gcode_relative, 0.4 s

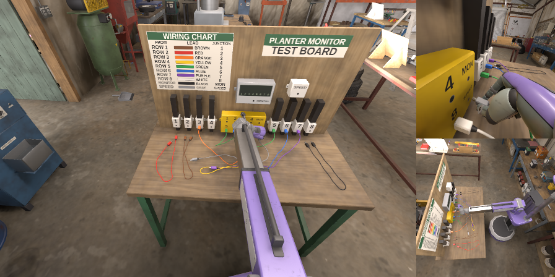R 849 -322 921, 48 -25 -84, -32 -94 10, 0, tips 18 37 122, 16 62 122, 7 32 69, -8 29 63, -17 31 55. Base. Camera 39 154 1692, 72 -14 -67, -19 -98 0

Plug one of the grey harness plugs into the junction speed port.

G91 G1 X0.9 Y2.0 Z-0.5 A0.6 B0.7 C1.3 S0.4
